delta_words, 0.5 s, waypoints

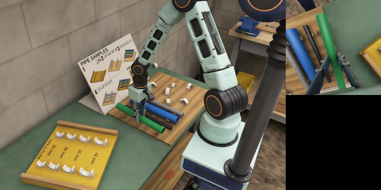R 3 869 963, 0 100 0, -62 0 -78, 30. Base. Camera 943, 1 61 79, 100 -2 0

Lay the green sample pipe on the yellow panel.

R left 138 up 19 near 104 cw 33 close 9 B500500500
